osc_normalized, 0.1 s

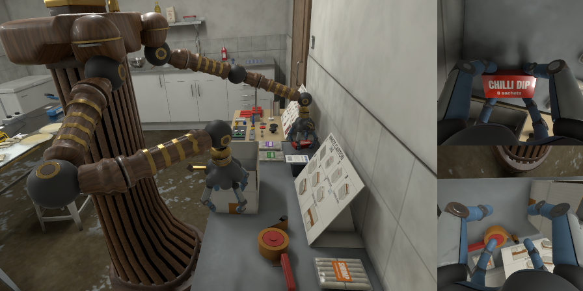R 483 -325 961, 0 26 -97, 70 69 18, 104, tips 0 -62 179, 62 0 179, 0 62 179, -62 0 179. L 821 482 779, 0 0 -100, -41 -91 0, 87, tips 0 51 180, 52 0 179, -1 -55 179, -55 -1 180. Base. Camera 629 -1102 1544, -18 88 -43, 98 17 -7

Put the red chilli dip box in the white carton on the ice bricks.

[0.000, 0.000, 0.000, 0.000, 0.000, 0.000, -0.07, 0.000, 0.000, 0.000, 0.000, 0.000, 0.000, 0.000, 0.000, 0.000, 0.000, 0.000, 0.000, 0.000, 0.000, 0.000, 0.000, 0.000, 0.000, 0.44, 0.000, -0.077, -0.026, -0.081, 0.000, -0.035, 0.001, 0.117, -0.039, 0.109, 0.001, -0.038, 0.000, 0.000, 0.000]
